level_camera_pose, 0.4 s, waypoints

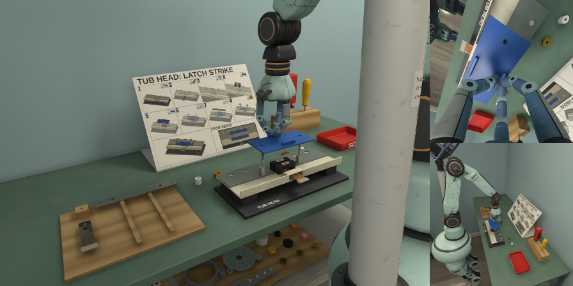R 144 277 722, -1 100 0, -47 -1 88, 1, tips 0 -11 146, 4 5 145, -6 5 145. Base. Camera 422, -2 39 92, 100 4 0
R536569430499600500453499588001t500500500i500500500m500500500 B500500500

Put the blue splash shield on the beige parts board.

R502567412499600500453500588016t500520488i478485481m521486483
